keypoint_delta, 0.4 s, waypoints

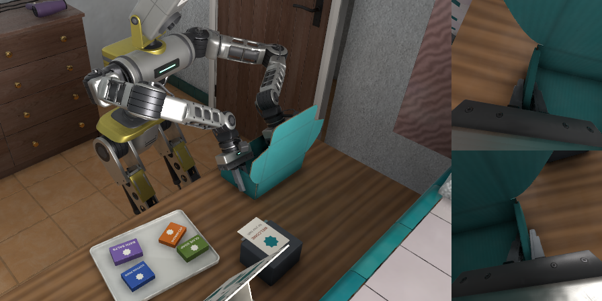R 85 903 994, 34 84 -43, -74 -5 -67, 14. L 245 905 1153, 41 84 -35, -70 5 -71, 14. Base. Camera 928, 2 61 79, 100 -3 0

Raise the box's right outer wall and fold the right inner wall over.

R502519499501500502494499496 L499512501508499503501498497 B500500500
